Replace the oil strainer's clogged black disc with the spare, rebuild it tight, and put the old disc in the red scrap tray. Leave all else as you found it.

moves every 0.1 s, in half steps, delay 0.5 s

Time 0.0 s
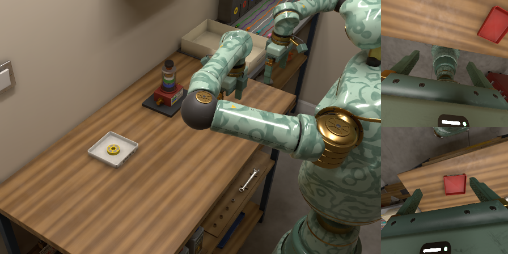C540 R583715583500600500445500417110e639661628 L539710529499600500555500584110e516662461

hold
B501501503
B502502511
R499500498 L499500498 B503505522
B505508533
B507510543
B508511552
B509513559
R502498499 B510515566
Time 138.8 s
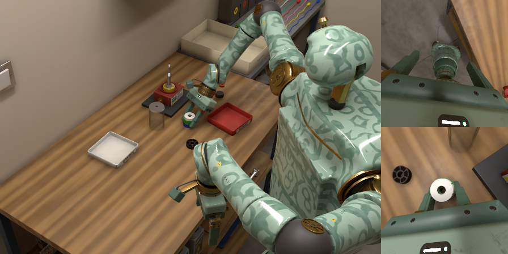C540 R510773585455582465438500579041e572667604 L523720425499600500476500597110e558654363

R471420546e493454478
R469422549e493464481
R468424551e491474484
R467430552499500502500e486484488
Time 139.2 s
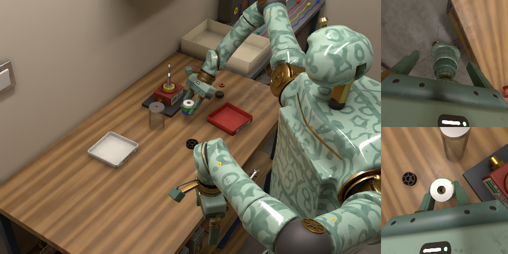C540 R506756592455582465438500579041e573655600 L523720425499600500476500597110e558654363

R466434557
R466442557
R467450555
R469464554
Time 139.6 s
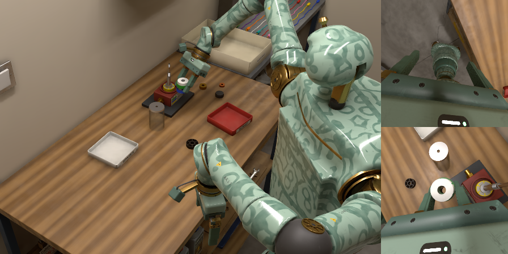C540 R500741601455582465438500579041e571646596 L523720425499600500476500597110e558654363

R471482546
R480506533
R489522519
R494518508
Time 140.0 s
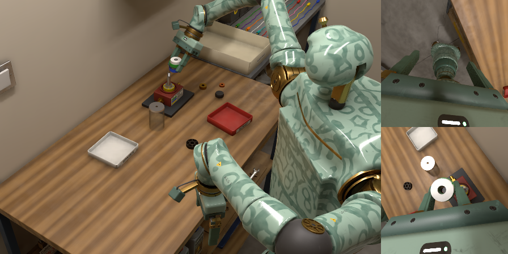C540 R492727615455582464438500579041e567646595 L523720425499600500476500597110e558654363

hold
hold
hold
hold
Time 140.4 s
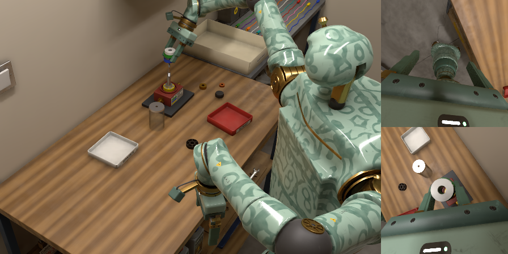C540 R488728621455582464438501578041e562653597 L523720425499600500476500597110e558654363

R503504499
R504510498
R504516498
R503520499
R502526501
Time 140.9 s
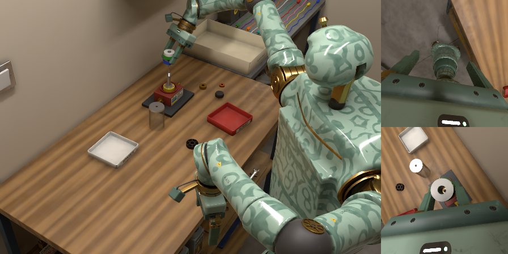C540 R488729621455582464438500579041e562654597 L523720425499600500476500597110e558654363

R502532501
R501534498
R500532500
R502532501
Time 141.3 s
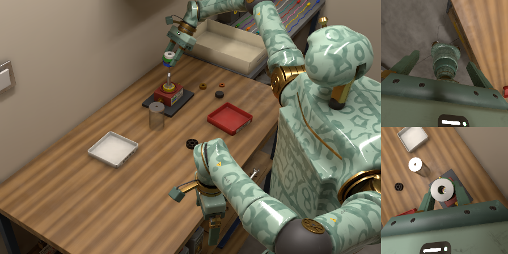C540 R488732621455582464438500579041e562656598 L523720425499600500476500597110e558654363

R503532499e493516503
R501534498
R501534498
R502534501
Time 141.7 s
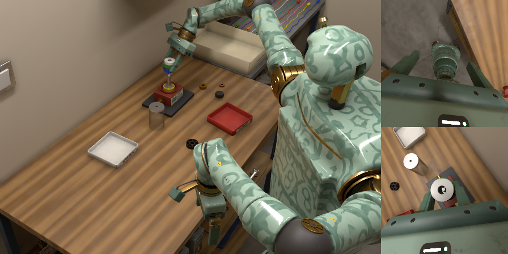C540 R488741621455582464438500579041e562660600 L523720425499600500476500597110e558654363

R502532501
R502532501
R502528501
R502516501
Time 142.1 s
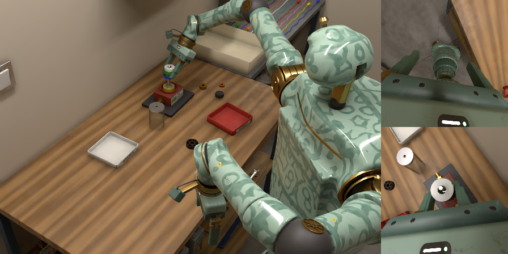C540 R488748621455582464438500578041e561665601 L523720425499600500476500597110e558654363

hold
hold
hold
R502502501500500500514
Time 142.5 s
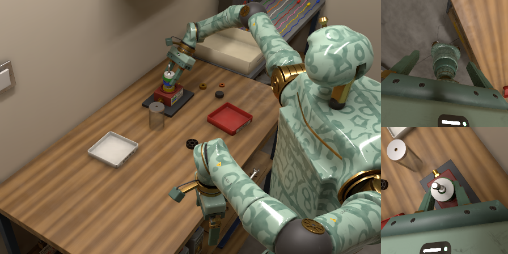C540 R488754621455582464438500578041e560671602 L523720424499600500476500597110e558654363

R502500501
hold
hold
hold
hold
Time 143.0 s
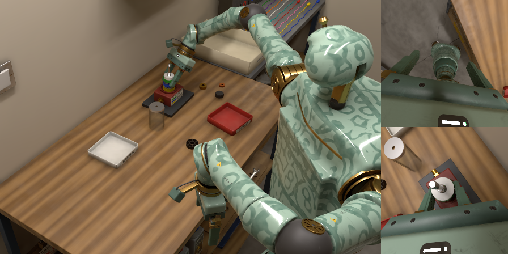C540 R489755621455582464438500579053e560671602 L523720424499600500476500597110e558654363

hold
R501478498500500500505
R501458498
R501448498
R503448502501498498500
R514462512504492493500
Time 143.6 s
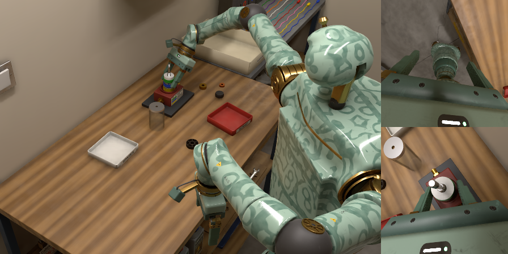C540 R489755621455582464438500579055e560671602 L523720425499600500476500597110e558654363

R529484522509484490500
R547512534515476486500
R561532546520468482500
R567546550522464481500
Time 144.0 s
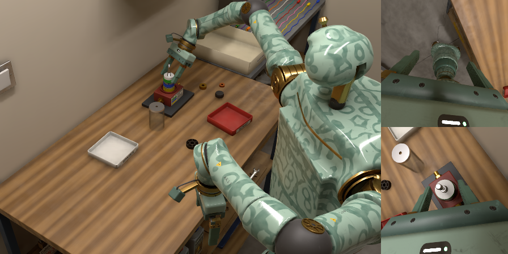C540 R489746621455582465438500579060e561663600 L523720424499600500476500597110e558654363

R567552550525464481500
R566554549527466482500
R567556548527466485500
R567558548529464489500
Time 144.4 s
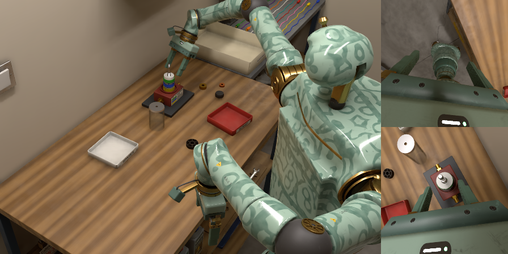C540 R498746628471590467425499566060e559664600 L523720425499600500476500597110e558654363

R562556547529464489500
R554550541526470491500
R545542530522476493500
R525522517514486497500
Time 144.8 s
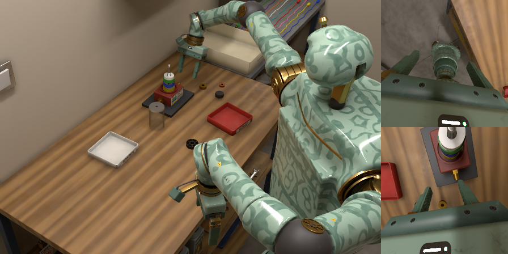C540 R511756638488597478412500547060e558670601 L523720425499600500476500597110e558654363

hold
hold
hold
hold
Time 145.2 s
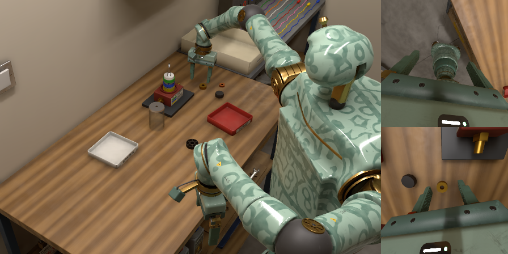C540 R524768648499600496403500523060e559672602 L523720425499600500476500597110e558654363

hold
R500514500500500500490
R498528499
R497532498
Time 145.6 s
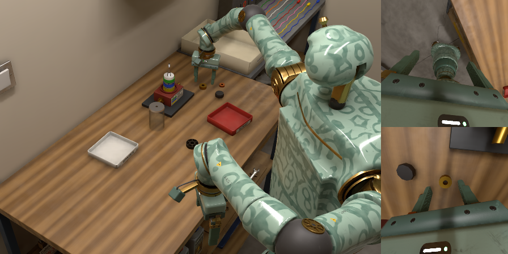C540 R526770649500600500402500519060e559672602 L523720425499600500476500597110e558654363

R498524499
R500512500
hold
R500500500
hold
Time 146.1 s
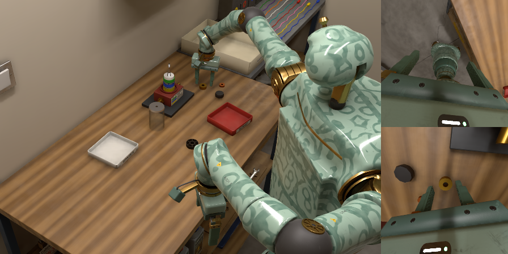C540 R525774649500600500402500519050e560676602 L523720425499600500476500597110e558654363

R500500500500500500467
hold
hold
hold
hold
